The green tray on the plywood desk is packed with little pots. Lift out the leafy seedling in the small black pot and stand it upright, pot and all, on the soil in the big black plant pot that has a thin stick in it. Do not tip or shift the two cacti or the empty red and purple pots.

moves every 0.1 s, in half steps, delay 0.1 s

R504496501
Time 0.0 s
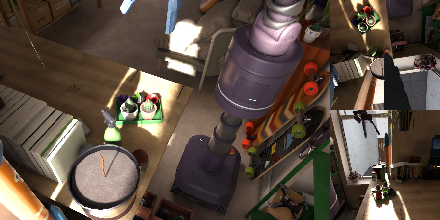C549 R513589400500600500593500464116e562502429

R501506506498502502500
R496520513497506505496
R488542525493514505500
R480560534488522510494
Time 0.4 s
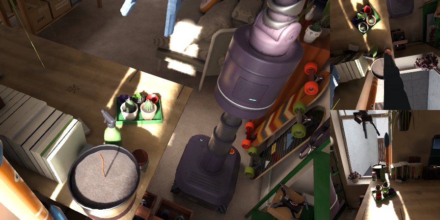C549 R512593402499600499592501461112e562502430

R478576543486524513500
R476582545485526515497
R474588546483530517500
R476586547485530517497
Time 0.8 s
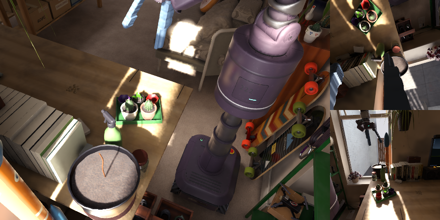C549 R505612410489599489583503444106e561506440

R478584547485528517500
R478586547485528519497
R481590548485530517500
R483592550486530513497
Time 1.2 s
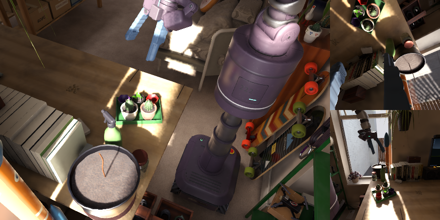C549 R500632420475595482569504427101e559514450

R487590549489528508500
R485590550491526504497
R489592549492526500500
R487594549493528497497
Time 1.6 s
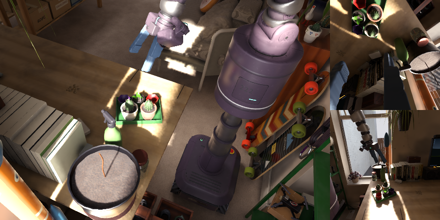C549 R496653431468593479552499415095e549527459

R491592547493528495500
R495594548493526495497
R493592548493526497500
R495594548493526497497
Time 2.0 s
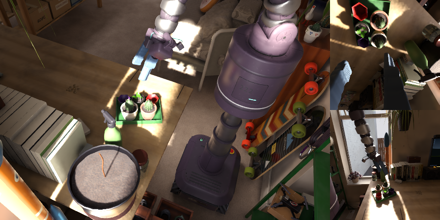C549 R493675441469593480535491407089e537544468

R497590547495524497500e460588546
R498586543495524497500
R498568535496520499500
R499546527498514498500
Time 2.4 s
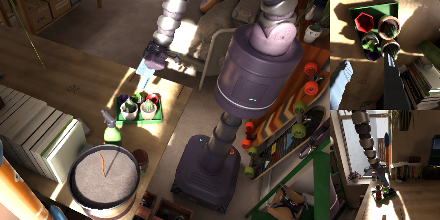C549 R492694450468593480517485403086e528563479

R501524516500508500500
hold
hold
hold
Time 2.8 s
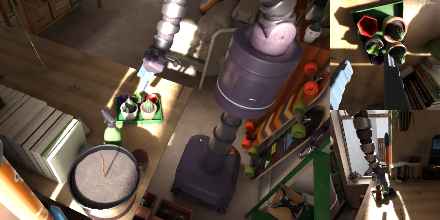C549 R492699452468593481512484402086e526570483

hold
hold
R502494502
hold
hold
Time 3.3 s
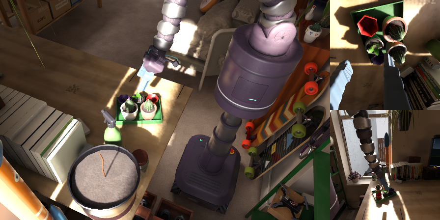C549 R492699452468593481512485402086e526570482

R500498500
R500510498
R499524496500502500497
R499538494500502498500
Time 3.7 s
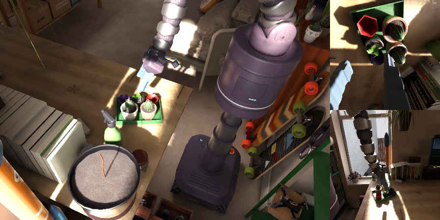C549 R491701452468593481512484402086e526571482

R500544492
R500542492
R499538494
R499532494
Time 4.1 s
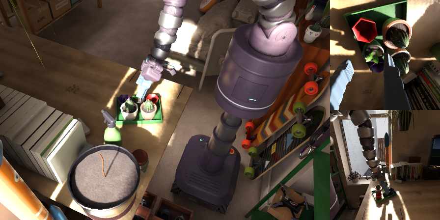C549 R490711450469593481511484402083e523580481

R497526494
R497520496
R500518498500500502497e500526502
R501518496
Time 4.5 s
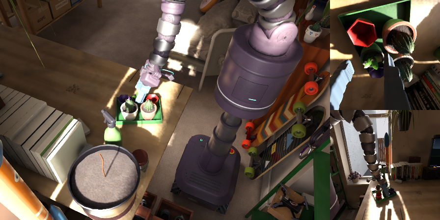C549 R489717449468593481511484402083e521587480

R503518495
R501518496
R500514498500500500488
R498506502
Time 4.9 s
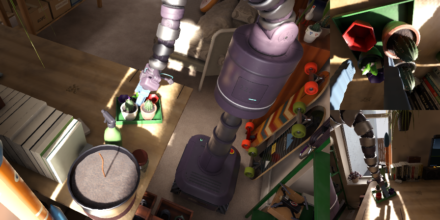C549 R489722448468593481512484402077e521592480

R499498504
hold
R501496504500500500492
R502496502
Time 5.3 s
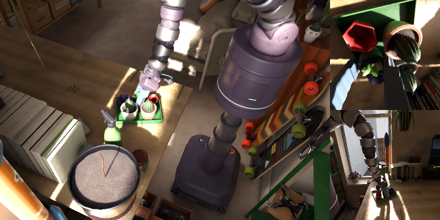C549 R489723449468593481512484402065e521593480

hold
hold
R500496502500500502495
hold
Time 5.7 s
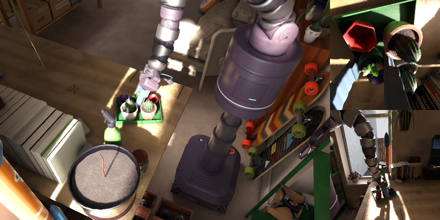C549 R489723449468593481512484402064e521593480

hold
R504496499
hold
hold
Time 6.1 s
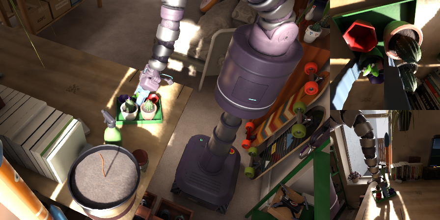C549 R488723449468593481512484402064e521594480

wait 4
R503482504
R503468504
R503462504
R504458501
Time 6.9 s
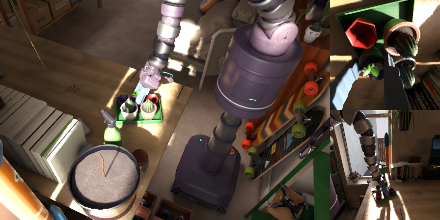C549 R488719449467593482512485402064e521590480

R505450503
R502440502
R498420502500498500500
R498404500500494498500
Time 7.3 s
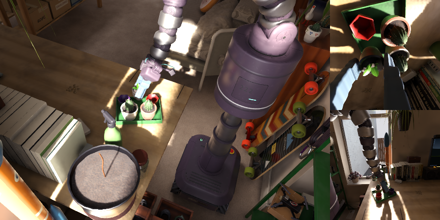C549 R489707450468593482512485402064e522580480

R499394492498488498500
R502400479498484498500
R498408458500484500500
R498418433500484500500
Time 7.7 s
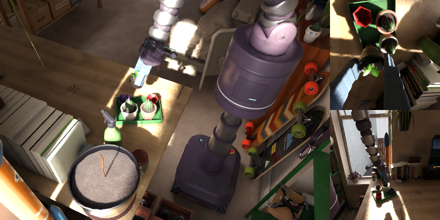C549 R488683445470593479521485403064e529555475

R497426419498484500500
R496436415498484500500
R493438412498484500500
R495442409498484500500e508466437
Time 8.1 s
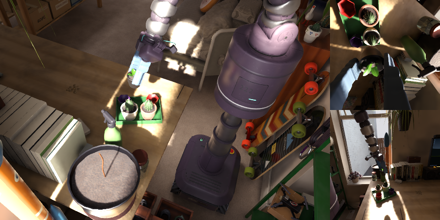C549 R487670430472593477531486406064e532545463

R494446405496482501500e507472438
R496452405496482501500e507478440
R495456401498484500500e505484438
R495458399498484500500e503488438
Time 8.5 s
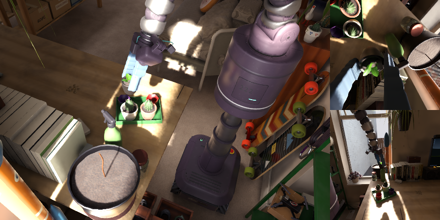C549 R486659409476593473542485410064e535538448

R497466399496484501500e498496437
R495472397496484501500
R497482397496484501500
R494486395496484503500
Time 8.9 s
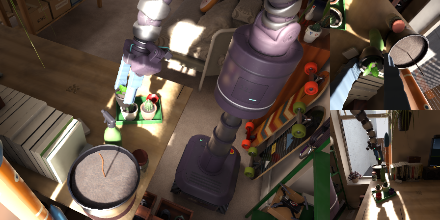C549 R484653384480593470553485417064e535537428

R494492395496484503500
R494496393496484503500
R497502397498486500500
R495506401496486501500
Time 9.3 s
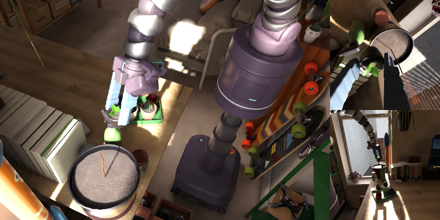C549 R483652363483593468562485423064e534540416

R495522418496490503500
R498538437496494503500
R500554457
R501566475
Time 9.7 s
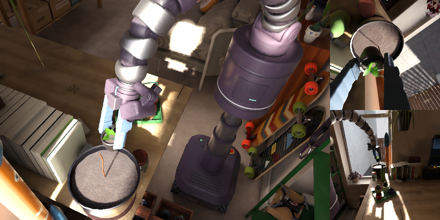C549 R482659346486593467567484427064e531549403

R502568489
R502568498
R502554502
R503536504
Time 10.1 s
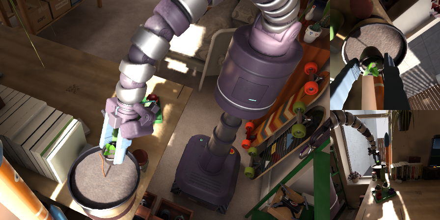C549 R482674344486593466567484427064e528561399

R505518503
hold
hold
hold
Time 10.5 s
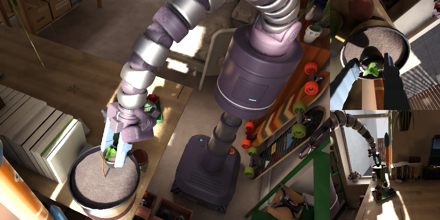C549 R482678344485593466567484427064e528565398

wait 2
R503500504
R505506505
R505508505
R505506505
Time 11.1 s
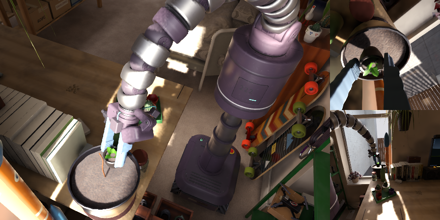C549 R482679344485593466567484427064e527565398

R505504503
R505504503
R504504501
R502504502
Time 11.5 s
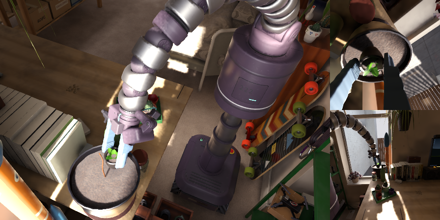C549 R482681345485593466567484427064e527567398

R502502502
R502496502
hold
hold
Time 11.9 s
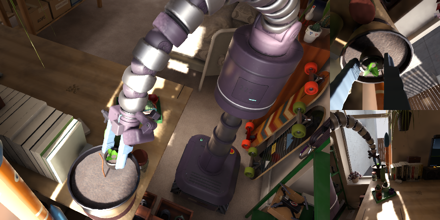C549 R482682345485593466567484427064e527567398

hold
hold
hold
R504496501500500500510
R504496501500500500508
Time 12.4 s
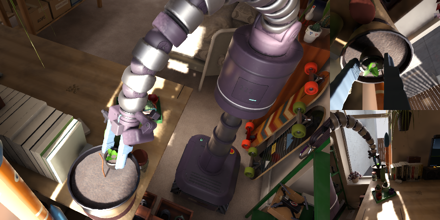C549 R482682345485593466567484427064e527567398

R504496501
hold
R502496502500500500513
R504496499
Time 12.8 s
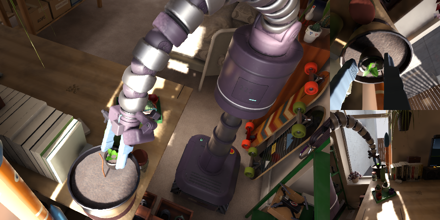C549 R483682345485593466567484427072e527567398

R506496499500500500514
R508486500
R507470505500500500505
R506446511
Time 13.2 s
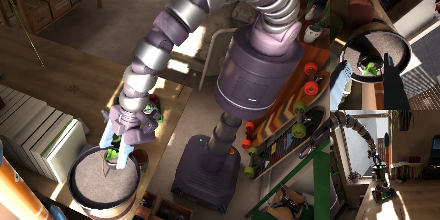C549 R483680344485593466567484427090e528566398

R510422519500500502505
R510408522498500502500
R513408528496500503500
R513426526
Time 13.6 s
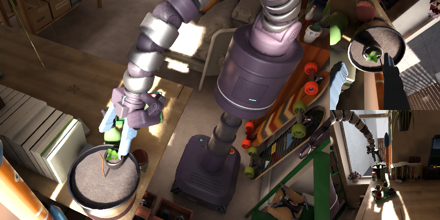C549 R485664349483592465567484427097e532554403

R510446519500498500500
R504468509500498500500
hold
R502496502
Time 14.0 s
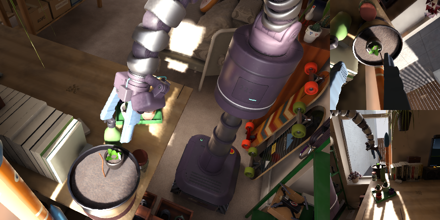C549 R486655352482592464567484428097e535544409

hold
hold
hold
hold
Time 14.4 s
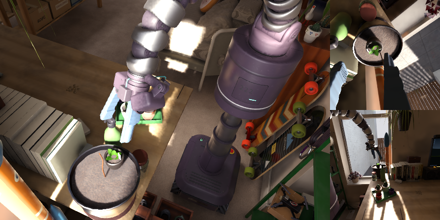C549 R486655352483592464567484428097e535544409

hold
hold
hold
hold
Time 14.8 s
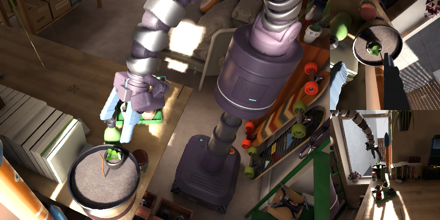C549 R486655352483592464567484428097e535544409

done
